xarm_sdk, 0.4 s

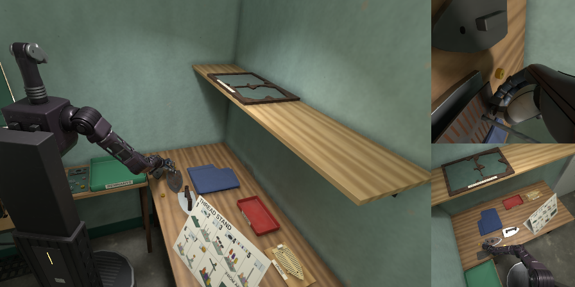R 491 -412 51, 15 -72 -67, 95 30 -11, 9, tips 14 29 105, 21 51 106, 5 49 104, -8 35 48, -18 35 43. Base. Camera -772 -720 1048, 86 2 -51, 8 -99 8
arm.set_servo_cartesian([491.2, -412.4, 50.6, -170.8, 47.1, 114.2])
arm.set_gripper_position(93)
arm.move_thumb(14.4, 28.6, 104.6)
arm.move_index(20.6, 50.5, 105.8)
arm.move_middle(5.2, 49.5, 104.3)
arm.move_ring(-8.1, 35.3, 47.6)
arm.move_little(-18.3, 35.0, 43.0)
base.move(0.0, 0.0, 0.0)

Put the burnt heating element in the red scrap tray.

arm.set_servo_cartesian([491.3, -411.9, 61.7, -170.6, 47.1, 114.3])
arm.set_gripper_position(0)
arm.move_thumb(15.1, 48.8, 96.2)
arm.move_index(18.1, 39.6, 101.8)
arm.move_middle(5.0, 42.6, 101.0)
arm.move_ring(-8.1, 35.1, 47.8)
arm.move_little(-18.1, 35.1, 43.1)
base.move(0.1, -0.1, 0.0)
